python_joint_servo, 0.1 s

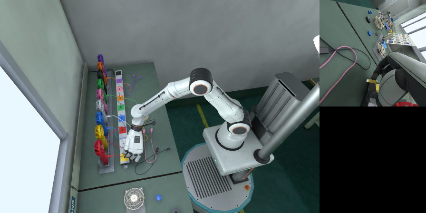R joints 22 36 102 -101 -62 35, 666 -70 32, 43 1 -90, 6 100 4, 0, tips 24 52 154, 27 80 156, 9 64 89, -14 60 80, -31 60 72. Torso joints 479. Base. Camera 615 476 1137, -15 -62 -77, -97 25 -1
arm.servo_j([0.389, 0.636, 1.772, -1.764, -1.083, 0.614])
arm.gripper.move(0.000)
arm.move_thumb(0.024, 0.052, 0.154)
arm.move_index(0.027, 0.080, 0.156)
arm.move_middle(0.009, 0.064, 0.089)
arm.move_ring(-0.014, 0.060, 0.080)
arm.move_little(-0.031, 0.060, 0.072)
torso.move(0.479)
base.move(0.000, 0.000, 0.000)

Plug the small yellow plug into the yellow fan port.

arm.servo_j([0.406, 0.559, 1.833, -1.726, -1.089, 0.619])
arm.gripper.move(0.001)
arm.move_thumb(0.025, 0.059, 0.152)
arm.move_index(0.026, 0.074, 0.154)
arm.move_ring(-0.015, 0.062, 0.079)
arm.move_little(-0.030, 0.059, 0.073)
